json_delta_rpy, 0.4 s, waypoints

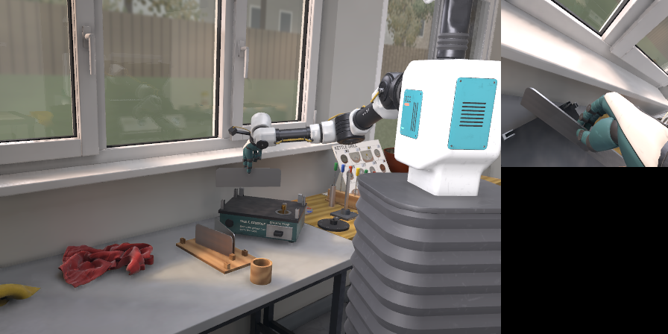R 347 -716 1000, 0 -3 -100, 9 -100 3, 0, tips 15 39 124, 23 53 125, 6 52 125, -10 42 56, -21 40 53. Base. Camera 582 965 1394, -14 -97 -22, -99 13 4

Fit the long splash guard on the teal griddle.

{"arm": {"position": {"x": -97.3, "y": -66.8, "z": -23.6}, "rotation": {"roll": -1.3, "pitch": 0.1, "yaw": -22.8}, "thumb": {"thumb_x": 2.2, "thumb_y": 13.4, "thumb_z": -5.3}, "index": {"index_x": -1.3, "index_y": -7.0, "index_z": -2.8}, "middle": {"middle_x": -0.4, "middle_y": -7.2, "middle_z": -3.6}, "ring": {"ring_x": -0.3, "ring_y": 0.3, "ring_z": -0.6}, "little": {"little_x": 0.8, "little_y": -0.1, "little_z": 0.4}}}
